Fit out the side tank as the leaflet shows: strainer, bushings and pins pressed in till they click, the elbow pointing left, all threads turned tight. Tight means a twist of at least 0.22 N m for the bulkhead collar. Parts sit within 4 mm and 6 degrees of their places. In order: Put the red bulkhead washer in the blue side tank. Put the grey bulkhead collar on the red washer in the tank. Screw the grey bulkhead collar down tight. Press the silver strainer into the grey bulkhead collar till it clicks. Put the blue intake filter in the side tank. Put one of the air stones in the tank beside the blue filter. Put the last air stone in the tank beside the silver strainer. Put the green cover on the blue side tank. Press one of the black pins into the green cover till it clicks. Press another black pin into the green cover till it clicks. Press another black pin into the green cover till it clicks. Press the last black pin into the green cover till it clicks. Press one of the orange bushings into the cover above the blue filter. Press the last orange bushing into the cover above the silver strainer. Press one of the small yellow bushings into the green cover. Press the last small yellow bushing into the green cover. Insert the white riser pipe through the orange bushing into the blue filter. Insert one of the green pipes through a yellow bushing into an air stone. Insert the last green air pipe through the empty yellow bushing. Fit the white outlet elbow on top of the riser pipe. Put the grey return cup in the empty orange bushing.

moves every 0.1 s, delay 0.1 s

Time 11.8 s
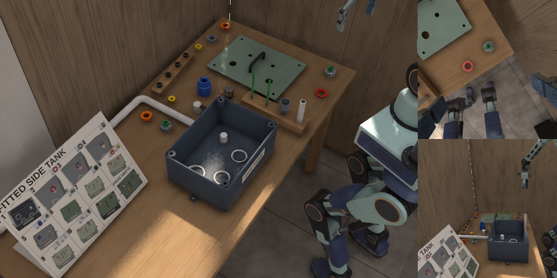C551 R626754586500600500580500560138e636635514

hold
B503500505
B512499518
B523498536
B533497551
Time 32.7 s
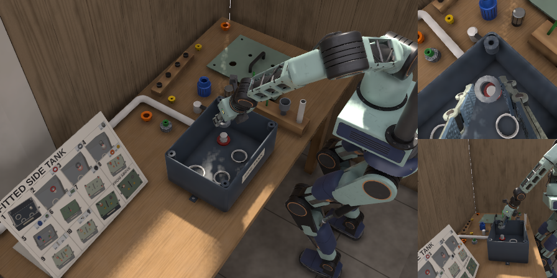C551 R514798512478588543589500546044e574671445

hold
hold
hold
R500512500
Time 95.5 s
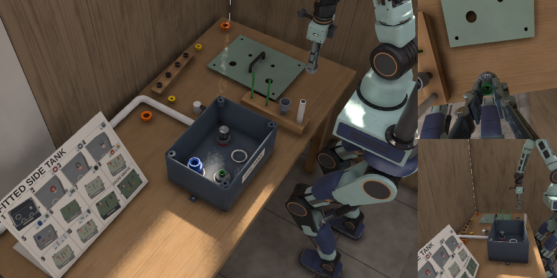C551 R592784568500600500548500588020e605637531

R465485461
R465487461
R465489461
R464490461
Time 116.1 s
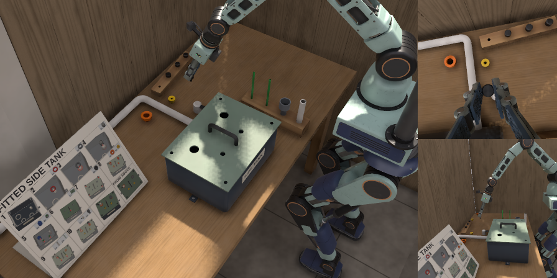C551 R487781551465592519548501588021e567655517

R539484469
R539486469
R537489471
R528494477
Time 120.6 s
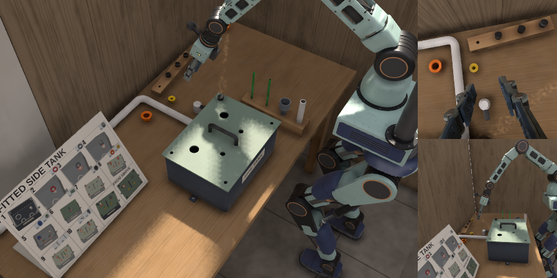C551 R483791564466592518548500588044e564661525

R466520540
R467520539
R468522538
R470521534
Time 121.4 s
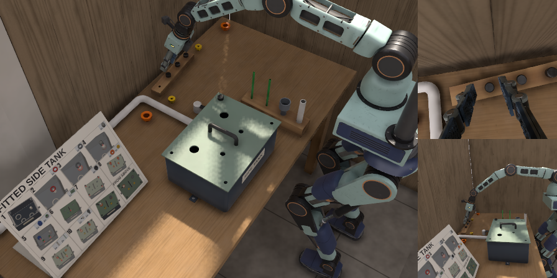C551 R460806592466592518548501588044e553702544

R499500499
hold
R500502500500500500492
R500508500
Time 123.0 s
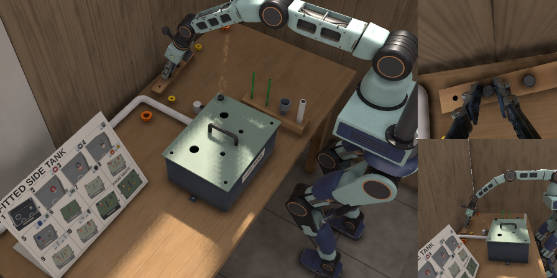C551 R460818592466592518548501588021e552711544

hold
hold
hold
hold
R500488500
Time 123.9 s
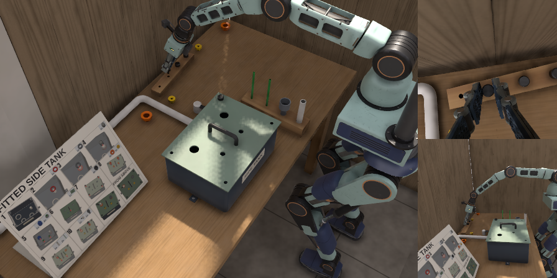C551 R460809592465592518548501588021e553704544

R516477483500505500500
R525475476500507500500
R530474471500508499500
R533473469500510499500
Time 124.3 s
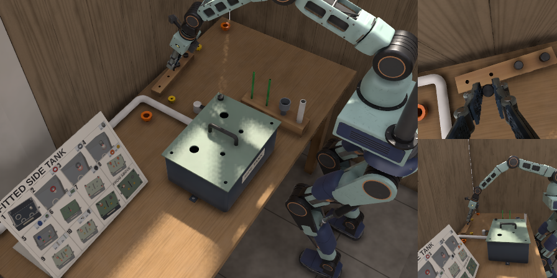C551 R468798584466592521555501584021e555686538

R533474468499510498500
R534476468499510498500
R534478467500510499500
R534479466500510499500
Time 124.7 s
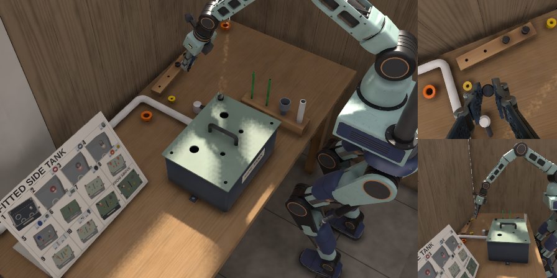C551 R483787570470592526566501575021e560665523

R535479465500510499500
R535480466500510499500
R535482466500510498500
R535483465499510498500
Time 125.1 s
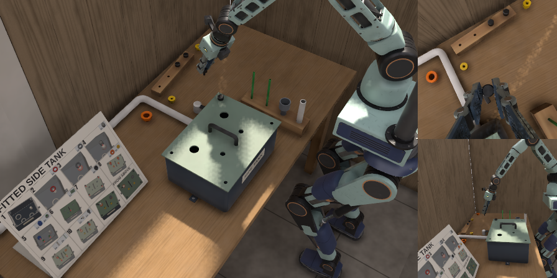C551 R500777553474592530578501563021e570649502

R535484465500510499500
R536486464500511499500
R537487464500511499500
R537489464500511499500
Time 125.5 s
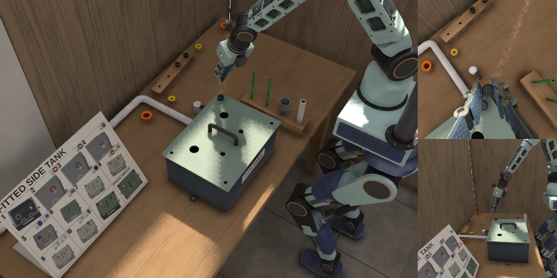C551 R516771538479592533586501550021e582641486

R537491464500511499500
R537494464500511498500
R537496463500511498500
R537499463501511499500
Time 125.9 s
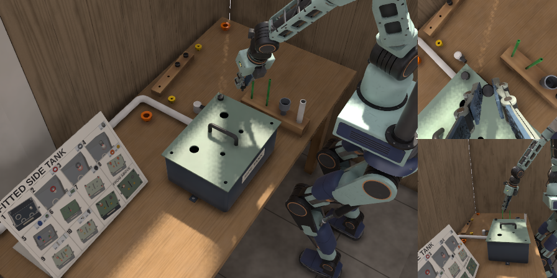C551 R533768522486592535593501535021e596637474

R537503464501510499500e526497480
R535508465500510499500
R532511469500509499500
R524512476500507500500
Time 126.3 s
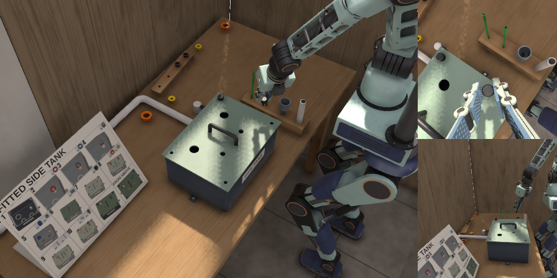C551 R546770509491592538597500523021e604637467

R516510484499505500500
R507505492
hold
R500500500
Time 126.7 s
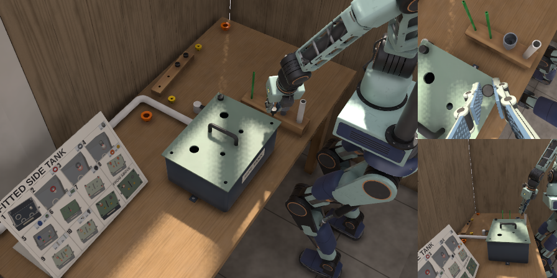C551 R552773503493592538599501517021e607638462

hold
R500502500
R500511500501500500500
R500520501
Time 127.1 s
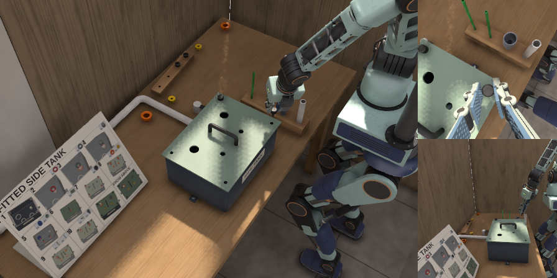C551 R552774503493592538599500517021e607638463

R500522501
R500519500
R500515500499500500500
R500513500
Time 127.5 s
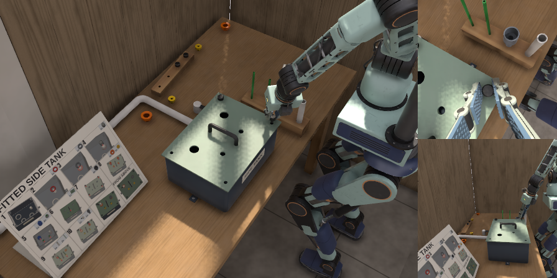C551 R553784503493592539599500517021e598644456

R500512500
R500512500
R500513500
R500515500
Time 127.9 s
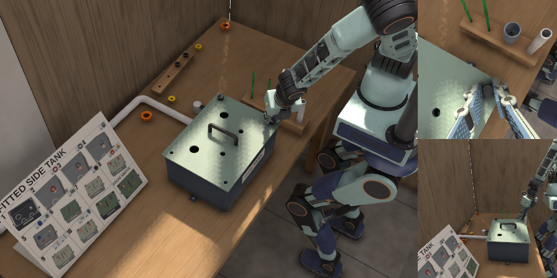C551 R553788503493592538599500517021e595646455

hold
R500511501
hold
hold
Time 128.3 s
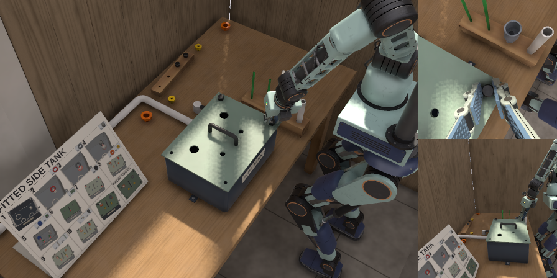C551 R552788503493592539599500517021e594647454

R500504501
R500499501
R500498501
hold
hold
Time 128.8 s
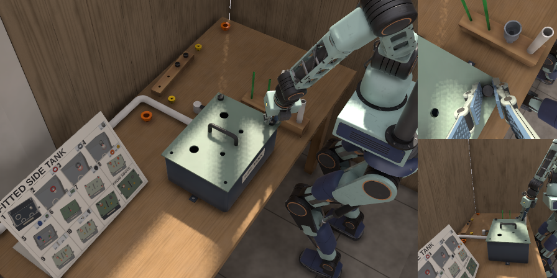C551 R552788503493592538599500517021e594647455

R500498500500500500514
hold
hold
hold
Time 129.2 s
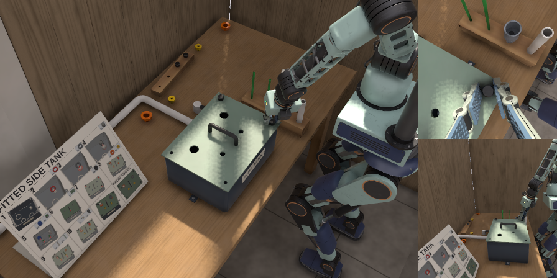C551 R552788504494592538599500517029e594646456

R500500500
hold
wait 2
R500492501
R498484502500500500509
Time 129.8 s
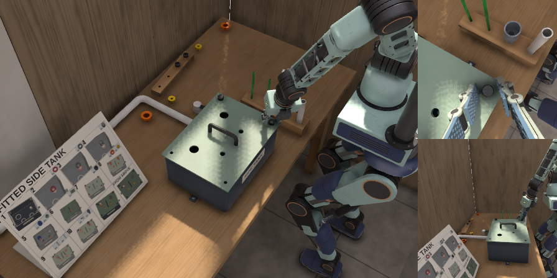C551 R553788503493592538599500517035e594646455

R492484510500498500500
R484489519501496500500
R475493530501493500500
R470494537500492500500
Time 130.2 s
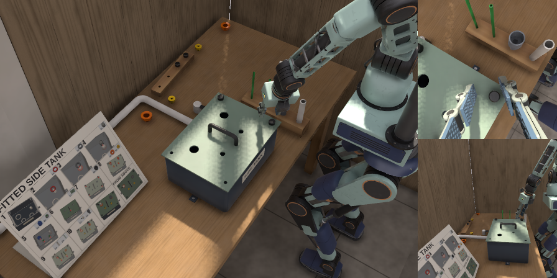C551 R549782508492592538598500520044e596643460

R467496541500491500500
R466498542500490500500
R467500541500491501500
R467501542500491501500
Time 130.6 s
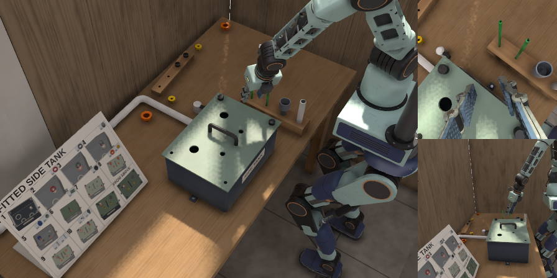C551 R535780525488592536594500533044e586643473

R466502542501490501500
R466503542501490501500
R467504541500491500500
R466505541500491500500
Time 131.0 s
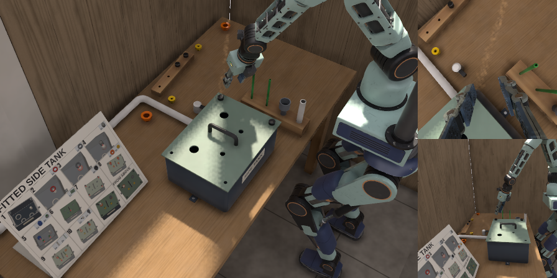C551 R520781543482592535589500546044e576646489

R466507541500491501500
R467508541500490501500
R467509541500490501500
R467511540500491501500
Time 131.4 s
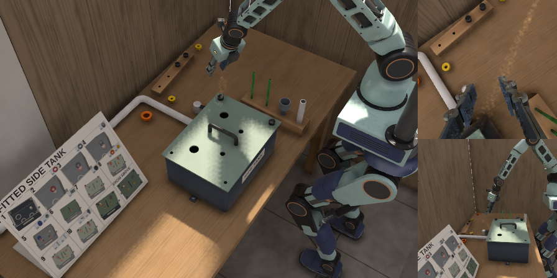C551 R504784563478592531581500559044e567654513

R467513540500491501500
R467514540500491501500
R468515539500491501500
R468518538500491501500
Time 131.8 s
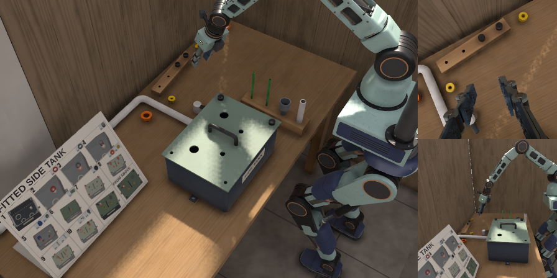C551 R491789579474592528573500568044e564663527

R468521538500491501500
R469523537500491501500
R471524534500492501500
R473525531500493501500
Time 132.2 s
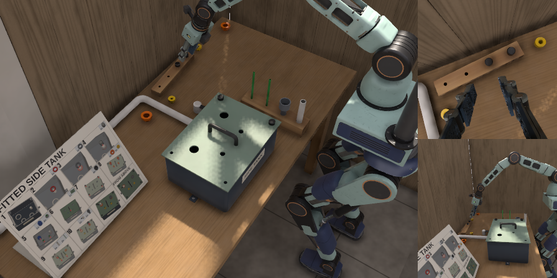C551 R478797596471592524564500577044e561681544

R479521523500494501500
R486516515501496501500
R492508505501498502500
R497503500
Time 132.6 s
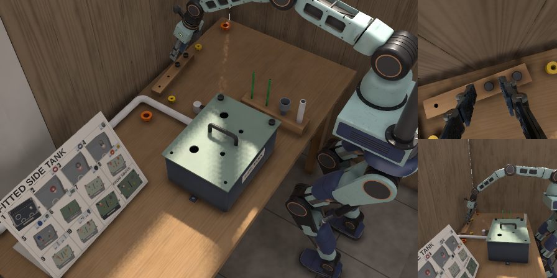C551 R469806607468592521557500582044e559703552

hold
hold
hold
hold
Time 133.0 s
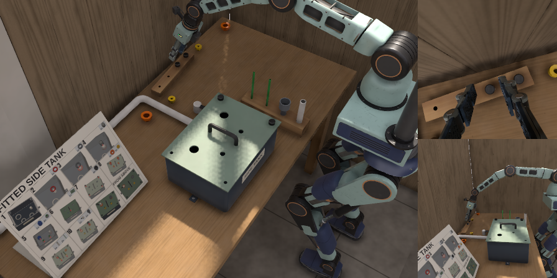C551 R468806607467592522557501582044e559702552

R500509500500500500492
R500517500
R500521499
R500519499
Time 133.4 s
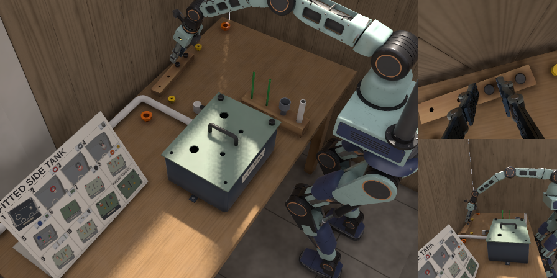C551 R468811607467592522557501582036e558705552

R500516500
R500514500
R499507500
R500503500
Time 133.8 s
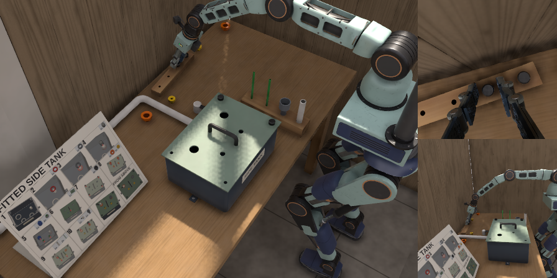C551 R468818607467592522557501582036e558711552

hold
R500500500500500500464
hold
hold
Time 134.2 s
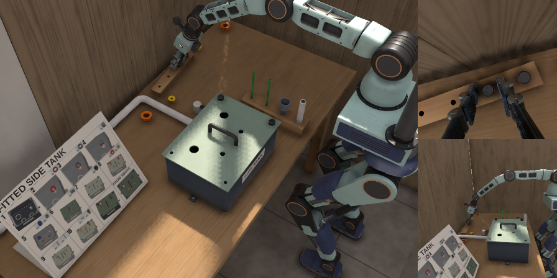C551 R468818607467592522557501582032e558712552

hold
hold
hold
hold
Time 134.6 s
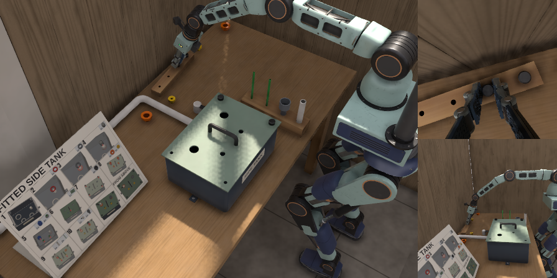C551 R468818607467592522557501582021e558712552

hold
R500487500
R500475500
R501471499
R502477495
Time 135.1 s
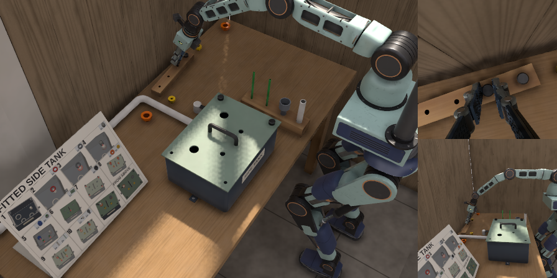C551 R468812607467592522557501582021e558707552

R504478486500498499500
R507477474500496499500
R510475463500495500500e509454491
R512475457499495500500e511453486
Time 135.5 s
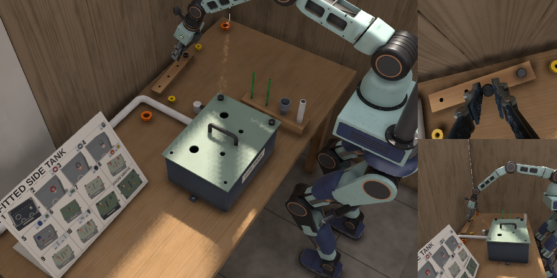C551 R470802601467592521555500584021e560693550

R513475454499494499500e510456481
R513476452499494499500e510459479
R513477452500494499500e511462478
R513478453499494499500e511467478
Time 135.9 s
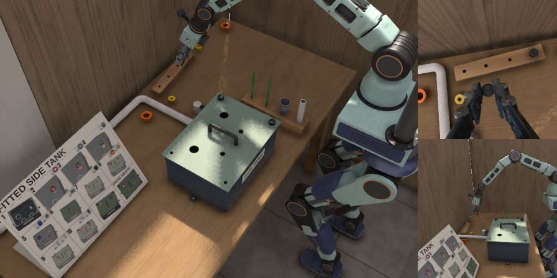C551 R475791581464592518547501588021e564673542

R513479452499494499500e512469477
R513480452500494499500
R513481451500494499500
R513482451499494499500
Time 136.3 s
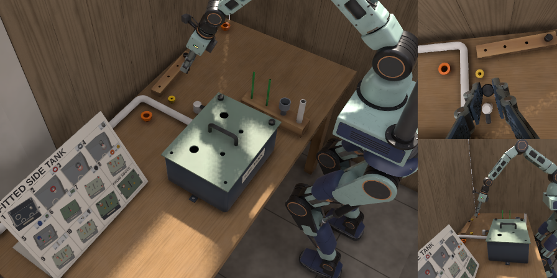C551 R481782561463592515539500592021e569659531

R514482450499493499500
R514484450500493499500
R513485449500494499500
R513485449499494500500
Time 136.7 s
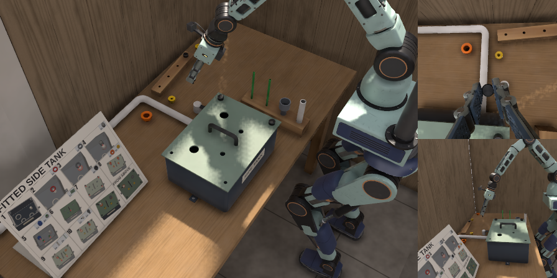C551 R487774539462592512530500595021e576648520

R513486450499494500500
R514488449500493499500
R514490448500493499500
R514491449500494500500
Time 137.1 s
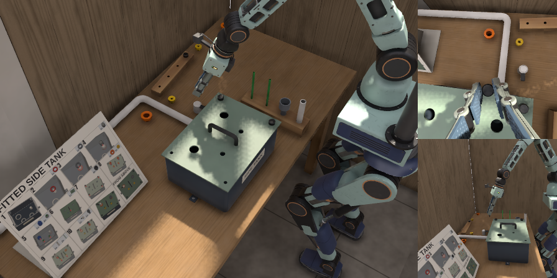C551 R494768517461592508521500598021e582641508

R514492449499494500500
R514493448499493499500
R515496448500493499500
R515498448500494500500
